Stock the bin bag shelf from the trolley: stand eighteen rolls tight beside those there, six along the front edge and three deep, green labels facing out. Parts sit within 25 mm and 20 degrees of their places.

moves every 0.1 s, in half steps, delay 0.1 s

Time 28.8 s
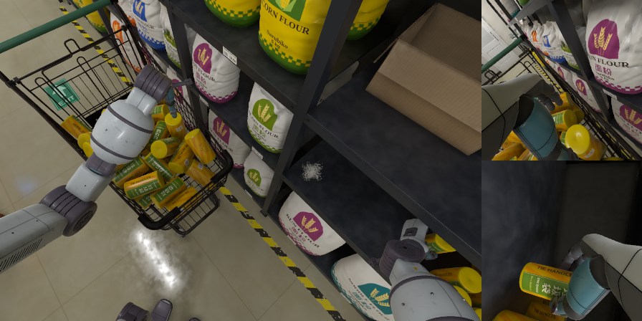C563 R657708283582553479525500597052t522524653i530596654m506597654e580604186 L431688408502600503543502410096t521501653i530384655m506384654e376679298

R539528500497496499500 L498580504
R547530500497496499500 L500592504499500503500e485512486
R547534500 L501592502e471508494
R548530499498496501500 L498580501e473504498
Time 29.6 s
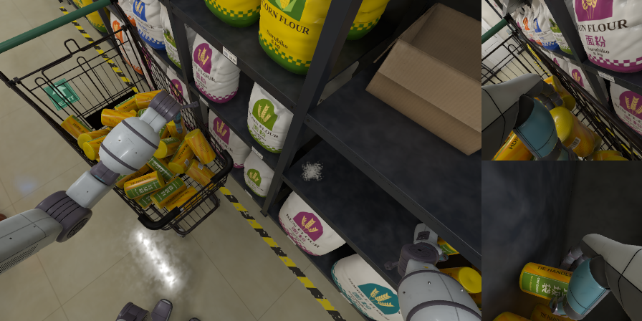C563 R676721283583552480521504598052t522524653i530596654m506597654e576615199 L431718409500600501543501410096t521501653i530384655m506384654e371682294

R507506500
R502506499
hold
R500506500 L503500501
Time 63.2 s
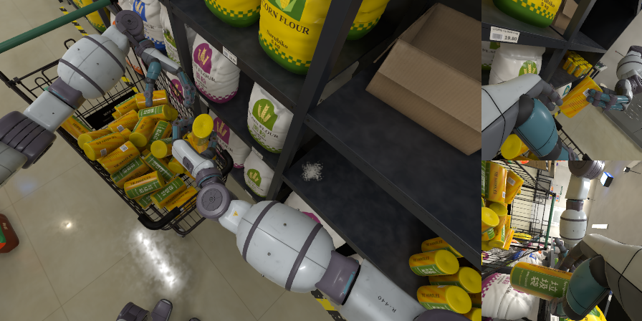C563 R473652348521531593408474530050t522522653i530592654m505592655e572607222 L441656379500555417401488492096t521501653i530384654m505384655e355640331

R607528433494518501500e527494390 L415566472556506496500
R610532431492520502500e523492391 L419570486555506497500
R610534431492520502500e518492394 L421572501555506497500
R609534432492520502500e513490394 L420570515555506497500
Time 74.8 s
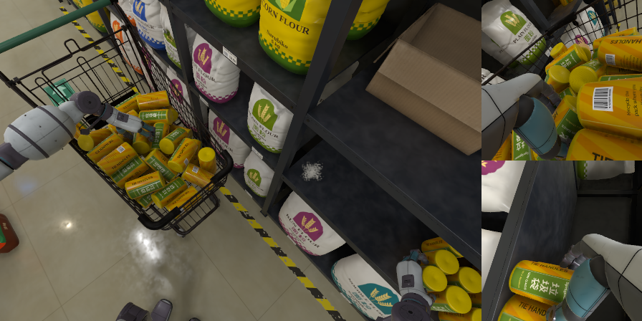C563 R648717257583556499498504600081t522507653i529609655m506608654e578602156 L391731396500599511400500502066t522481654i530390655m506398655e310659300

Lt501484498i500512500m500507499
Lt501477496i500516500m500509498
hold
Lt501477495i500516499m500509498
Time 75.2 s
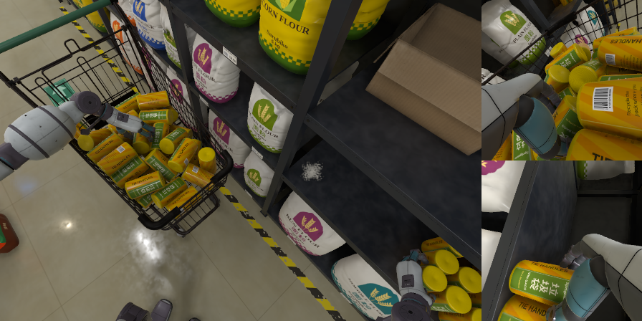C563 R648717257583556499498504600081t522507653i529609655m506608654e578602156 L391731396500599511400500502060t522478653i530394655m506401654e310659300

L500504500i500516499m500509499
Li500516499
Lt502479496m501508499
hold
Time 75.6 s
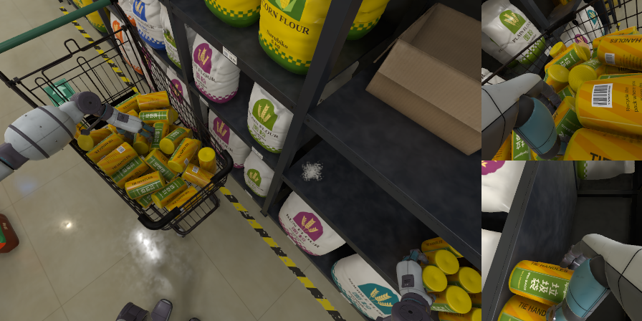C563 R648717257583556499498504600081t522507653i529609655m506608654e578602156 L391732396500599511400500502054t521475653i530397655m506404654e310659300

Lt502477496i499514499m500508499
hold
R502502499 Lt502477495i499514498m500508498
hold
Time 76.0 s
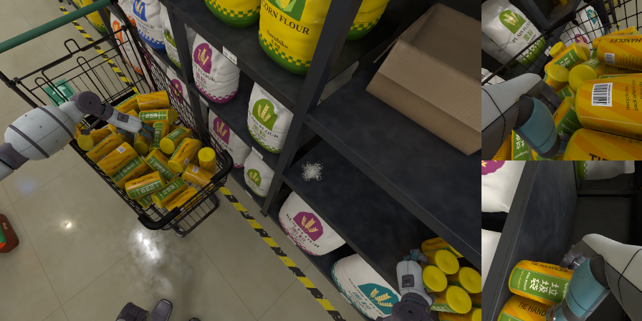C563 R648717257583556499498504600081t522507653i529609655m506608654e578602156 L391732396500599511400499502051t522474653i529399655m506405654e310659300

hold
hold
R482490497 L500498500499500498500
R460478496 L498496501501500497500
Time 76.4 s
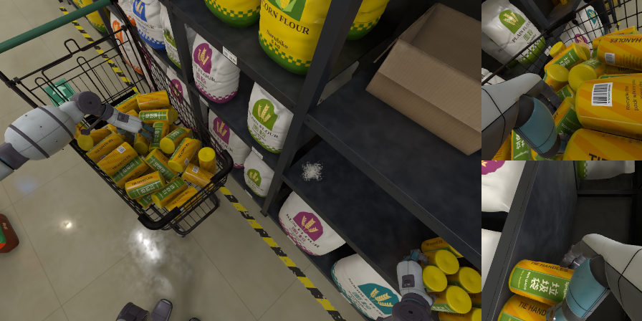C563 R648717257583556499498504600081t522507653i529609655m506608654e578602156 L391732396500599511400499502050t522474653i529400654m506406654e310659300

R437466496
R416462497 L500496500
R398456498501500502500 L500480500
R389452506500500504500 L501458497
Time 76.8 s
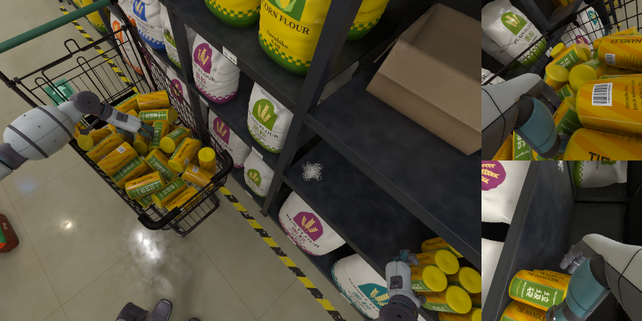C563 R633709256583556500498503600081t522507653i529609655m506608654e577598149 L391731396501599511400501502049t522473653i529400654m506406654e309659299

R393444527503498512500 L499428498t502478495i500514498m500508499
R401438553504496519500 L500410496t500489498i500512499m500506500
R405436567505496520500e504484507 L498392497505502501500t500495500i500506500m500506501e460456510
R405440571505498520500 L496390498512504504500t500496500i500505500m500506500
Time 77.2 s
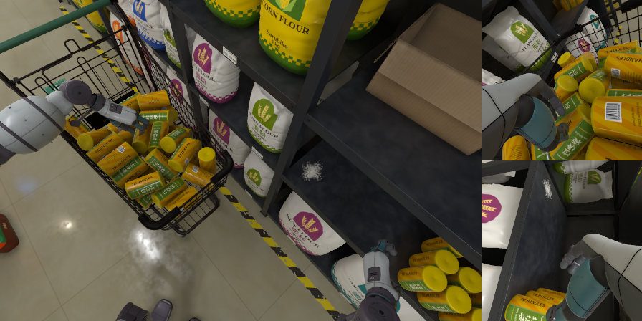C563 R609696264576565503496501600081t522507653i529609655m506608654e576593143 L390711395500599514400500502015t523452649i529416653m506416653e302652301

R414446563504498519500 L495426499519504505500t498514505i501496502m500498502
R452470533 L497470499t498511505i501498502m500500502
L498502497t498507503i501500501m500502501
Lt500498501i500504500m500505500
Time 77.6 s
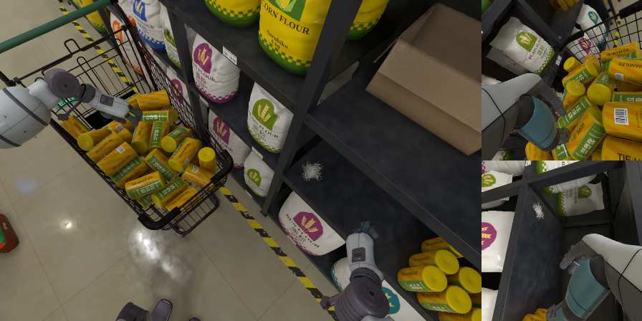C563 R597689272571570504495499600081t522507653i529609655m506608654e577592146 L389701395498598522400497504024t521461653i530415655m506418655e297647300

R503502501 Lt500495500i500505500m500506500
Lt500496500i500504500m500505500
R497500499 Lt500496500i500505500m500505500
Lt500496500i500505500m500505500
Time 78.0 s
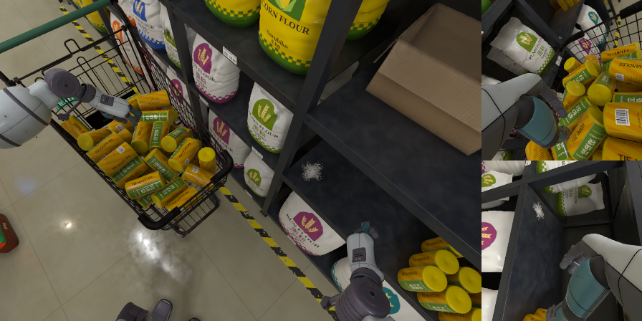C563 R597689272571570505495498600081t522507653i529609655m506608654e577592146 L390701395498598522400497504013t521456653i530420655m506424655e297647300

Lt500496500i500505500m500505500
Lt500496500i500505500m500505500
Lt500496500i500505500m500505500
Lt500496500i500505500m500505500
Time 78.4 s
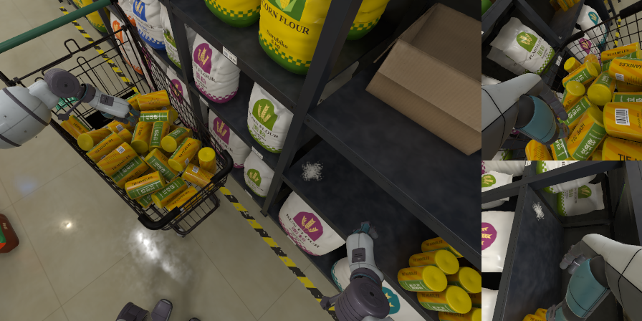C563 R597689272571570505495498600081t522507653i529609655m506608654e577592146 L390701395498598522400497504003t522452653i530426655m506430655e297647300

L501492490500506500500t500507500i500499500m500495500
L503478475498514501500t500512500i500494500m500490500
L507464454497526502500t500515500i500490500m500487500
L510454435494536501500t500513500i500489500m500488500
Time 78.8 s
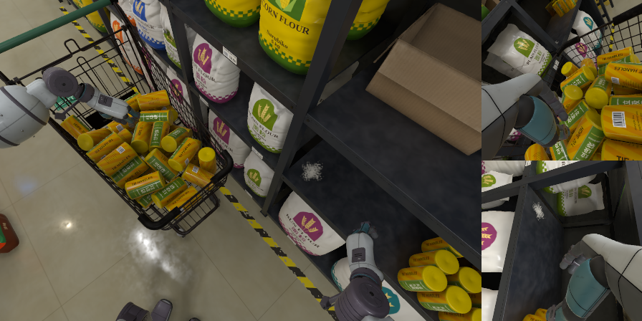C563 R597689272571570505495498600081t522507653i529609655m506608654e577592146 L390698392499598521401497511012t522458653i530424655m506425655e296646300

L512454420492546502500t500512500i500489500m500489500
L515462412492552502500t500512500i500489500m500489500
L516476406490556503500t500512500i500489500m500489500
L517490404489556504500t500512500i500489500m500489500
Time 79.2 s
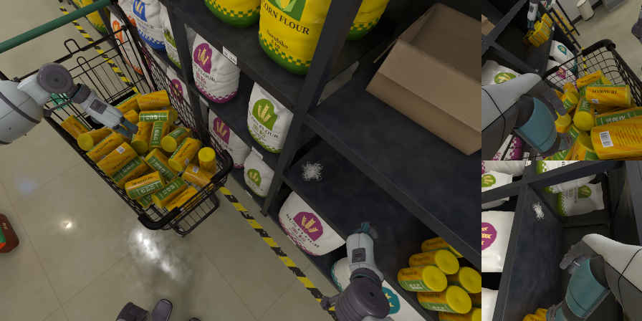C563 R597689272571570505495498600081t522507653i529609655m506608654e577592146 L393690374504598517410496544041t521473653i530411655m506411655e293642300

L518504403487556506500t500512500i500489500m500489500
L518516403488556507500t500512500i500489500m500489500
L516530411490552506500t500512500i500489500m500488500
L515540421490546506500t500511500i500489500m500489500
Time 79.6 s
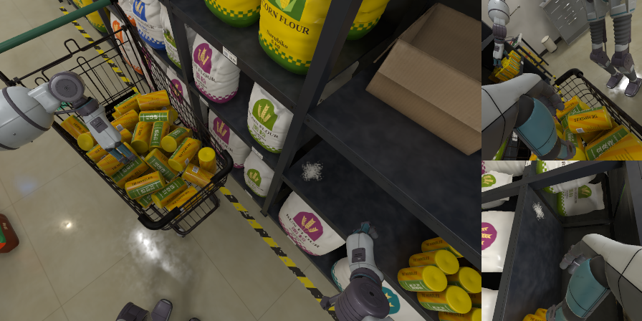C563 R597689272571570505495498600081t522507653i529609655m506608654e577592146 L397691353505600508435497576070t521487654i530397655m506397655e295643302

L514542433490538506500
L511538449491530505500
L507528465495520503500
hold
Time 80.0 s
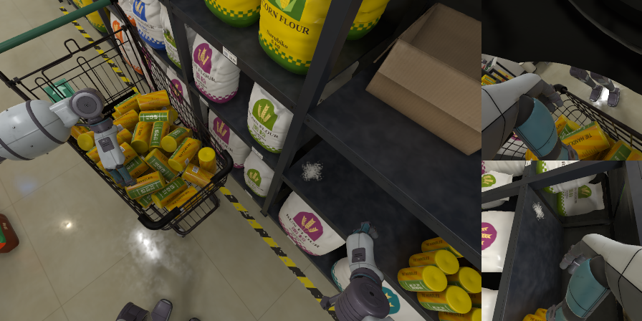C563 R597689272571570505495498600081t522507653i529609655m506608654e577592146 L400700340503600502458500591088t521496654i530388655m506388655e301649303

hold
hold
hold
hold
L500520500t500499500i500501500m500502500
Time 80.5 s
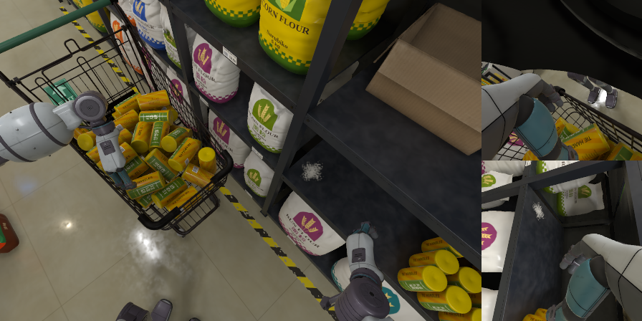C563 R597689272571570505495498600081t522507653i529609655m506608654e577592146 L400700339503600501459500591088t521496654i530388655m506388655e301649303

L498538501499502498500t500496500i500505500m500505500
L498548501t500493500i500508500m500508500
L499546503499502498500t500490500i500510500m500510500
L499546503499504498500t500490500i500510500m500505500
